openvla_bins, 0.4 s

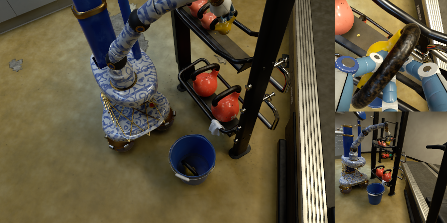R 263 -423 1233, 42 16 89, 60 69 -41, 0, tips 0 -11 146, -1 9 144, -3 -1 144. Camera 1804, -10 -55 -83

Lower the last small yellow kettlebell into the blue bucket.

78 138 93 129 135 142 44 128 128 128 128 128 128 128 128 128
